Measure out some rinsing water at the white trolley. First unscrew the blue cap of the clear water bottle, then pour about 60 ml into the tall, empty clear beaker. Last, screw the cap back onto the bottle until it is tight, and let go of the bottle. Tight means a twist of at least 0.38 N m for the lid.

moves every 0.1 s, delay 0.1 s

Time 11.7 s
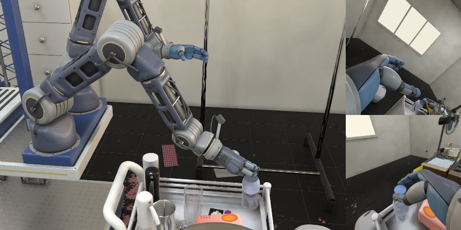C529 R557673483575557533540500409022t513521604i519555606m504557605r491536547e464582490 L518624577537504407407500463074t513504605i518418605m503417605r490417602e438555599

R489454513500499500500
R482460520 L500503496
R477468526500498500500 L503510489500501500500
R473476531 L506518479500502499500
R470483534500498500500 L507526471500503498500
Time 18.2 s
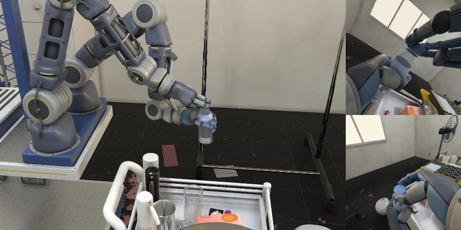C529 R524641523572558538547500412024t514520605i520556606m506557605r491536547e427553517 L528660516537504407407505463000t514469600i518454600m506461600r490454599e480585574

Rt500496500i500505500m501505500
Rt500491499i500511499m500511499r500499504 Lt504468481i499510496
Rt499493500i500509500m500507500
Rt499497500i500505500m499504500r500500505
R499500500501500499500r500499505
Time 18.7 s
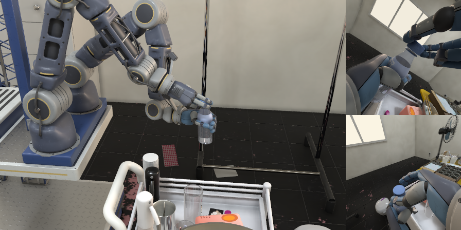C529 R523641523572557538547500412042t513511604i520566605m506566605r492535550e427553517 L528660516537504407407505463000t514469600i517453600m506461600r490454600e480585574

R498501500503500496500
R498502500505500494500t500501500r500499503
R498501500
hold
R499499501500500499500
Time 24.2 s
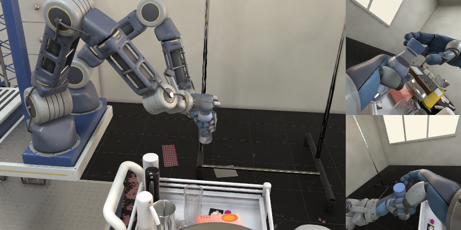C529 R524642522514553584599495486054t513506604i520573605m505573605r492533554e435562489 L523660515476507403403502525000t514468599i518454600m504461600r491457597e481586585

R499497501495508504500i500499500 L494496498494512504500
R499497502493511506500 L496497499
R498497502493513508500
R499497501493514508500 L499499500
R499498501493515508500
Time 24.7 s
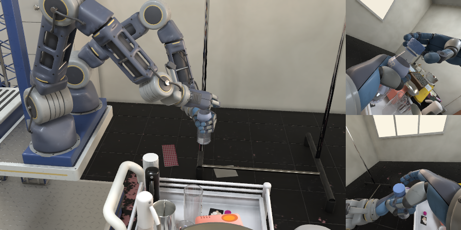C529 R524641522522561576596502471053t512506604i520572605m505572605r492534555e430558498 L521659514464500407407501536000t514468599i518454600m504461600r491457597e483589586

R499498501493515508500
R498497502493515508500
R499497502494515508500
R499497502494514507500
R499498502494514507500
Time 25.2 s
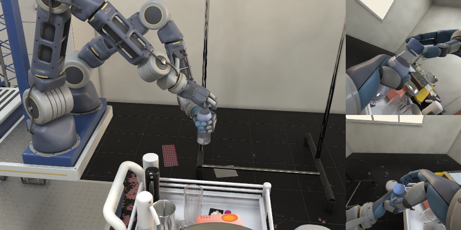C529 R524641523531574560582511444053t512506604i520572606m505572605r492534555e424554508 L521659514464501407407501536000t514468599i518454600m504461600r491457597e483589586

R499497502494515508500
R499497502495516508500
R499498501495515508500
R500498501495515508500
R500498501495515508500
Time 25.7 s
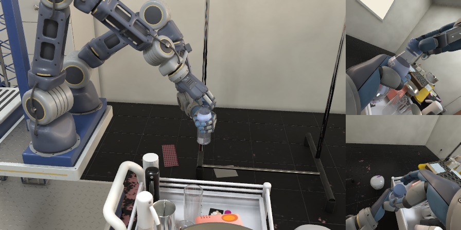C529 R524640523534584543562514423053t512506604i520572606m505572605r492534555e423553515 L521659514464501407407501536000t514468599i518454600m504461600r491457597e483589586

R500498502495515508500
R500499502496515508500
R500499501496515508500
R499499501495515509500
R500498501495515509500
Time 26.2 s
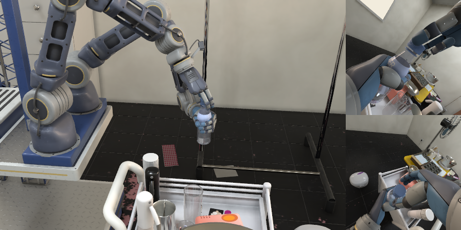C529 R524640523530592526535515407053t512506604i520572606m505572605r492534555e430555516 L521659514464501407407501536000t514468599i518454600m504461600r491457597e483589586

R500499501496515509500
R500499501496515509500
R500499501496515509500
R501500501496514509500
R501500501496514510500
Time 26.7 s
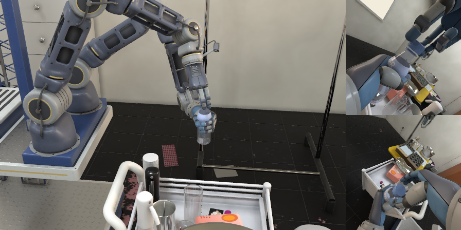C529 R524640523519598511505511401053t512506604i520572606m505572605r492534555e442560518 L521659514464501407407501536000t514468599i518454600m504461600r491457597e483589586

R500499501496514510500
R500499501496512510500
R500500501496510508500
R500500501497507506500
hold
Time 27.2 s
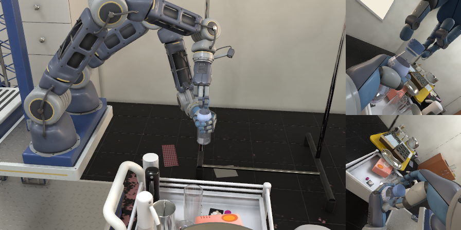C529 R524640523503600501480502402053t512506604i520572606m505572605r492534555e454567520 L521659514464501407407501536000t514468599i518454600m504461600r491457597e483589586

hold
hold
Rt500502500
R498498500t500507500i500498500m500497500 Lt502471484i499509496m500502500
Rt500505500i500496500m501495500
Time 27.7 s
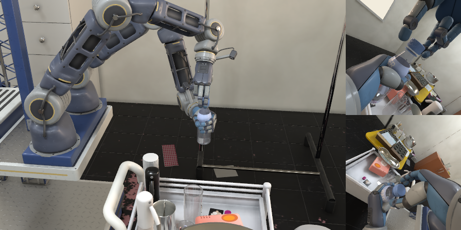C529 R524641523500600500478500403053t512507604i520572606m505572605r492534555e456568521 L521659514464501407407501536000t514468599i518454600m504461600r491457597e483589586

Rt500505500i500496500
Rt500504500i500495500m500495500
Rt500504500i500495500m500495500 Li499507498m500503498
Rt500504500i500495500m500495500
Rt500504500i500495500m500495500
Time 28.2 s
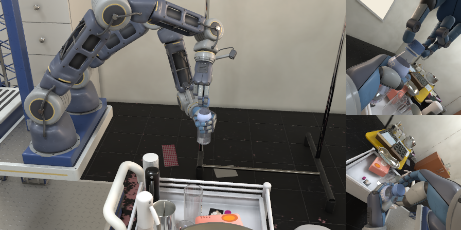C529 R524640523500600500478500403038t513514604i520565606m505565605r492534555e456568521 L521659514464501407407501536000t513468599i518455600m504461601r491457597e483589586

Ri500494500m500495500 Li500509496
Rt500503500i500494500m500495500
Rt500504500i500494500m500495500
Rt500504500i500494500m500495500 Lt503471484i499506498
Rt500503499i500497499m500499499
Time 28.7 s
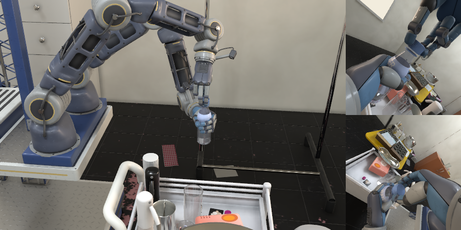C529 R524640523500600500478500403027t513519604i520558606m505558605r492534555e456568521 L521659514464501407407501536000t513468600i519456599m504461601r491457597e483589586

Rt501511497i499495498m500496498r500500499
Rt501518495i499491497m500493497r500500497
R499499500500497500500t501519495i499490497m499492497 L499499500501501500500
R499499500500479500500t501519495i499489497m499491497r500500498
R499499500500459500500r500500498
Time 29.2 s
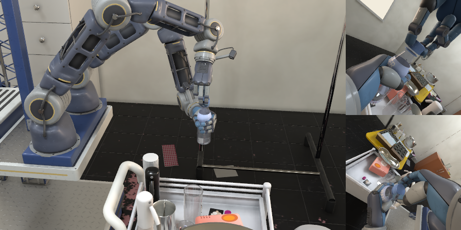C529 R524640523500600500479500402023t513521604i520557605m505557605r492534553e455568521 L521659514464501407407500536000t513468599i518455600m504461601r491457597e483589586

R499499500500450500500r500500498
R499499500500449500500i498489497r500500498
R499499500500449500500
R499499500500449500500r500501498
R499499501501453500500
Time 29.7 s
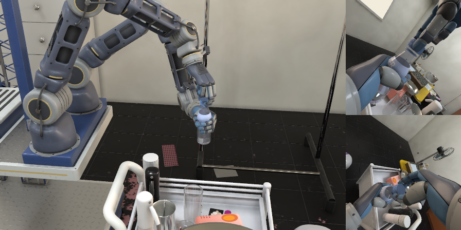C529 R524640523500600500562500421023t513521604i520556605m505556605r492534550e438558517 L521659514464501407407500536000t513468600i518455600m504461601r491457597e483589586

R499499501501457500500
R499499500501460500500r500501498
R499499500501463500500e494500476
R499500500501466500500
R499501500500465500500e505512447
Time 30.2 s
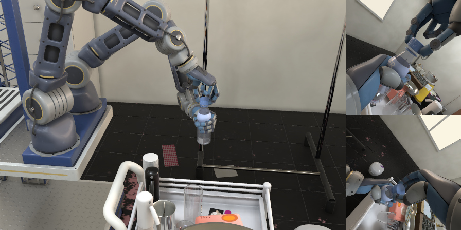C529 R524640523500600499599500490023t513521604i520557605m504556605r492535547e428554509 L521659514464501407407501536000t513468600i518455600m504461601r491457597e483589586

R500500500500462500500
R499499499501461501500
R499498500501458501500
R499498500501455500500
R499499499501452500500
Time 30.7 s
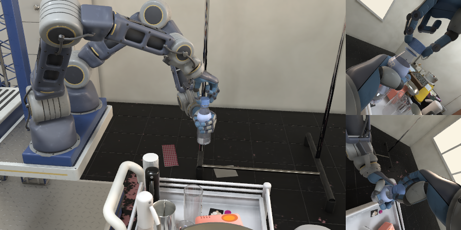C529 R524640524500600499582500558023t513521604i520556605m504556605r492536547e434569474 L521659514464501407407501536000t513468600i518455600m504461601r491457597e483589586

R499499499500450501500
R499500500500448501500
R499500501500448500500
R499499500500449500500
R499499500499449500500e544528527
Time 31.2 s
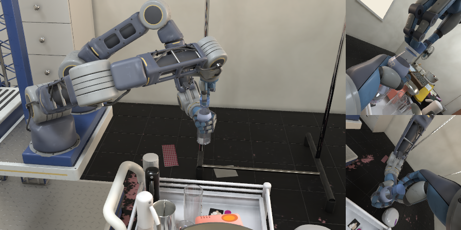C529 R524640523500600500502500600023t513521604i520556605m504556605r492536547e455600459 L521659514464501407407500536000t513468599i518455600m504461601r491457597e483589586

R499500500499448500500
R499500500499449500500e535509540
R499499500499464500500e521498531 L499498500
R499498500499484500500
R498499500
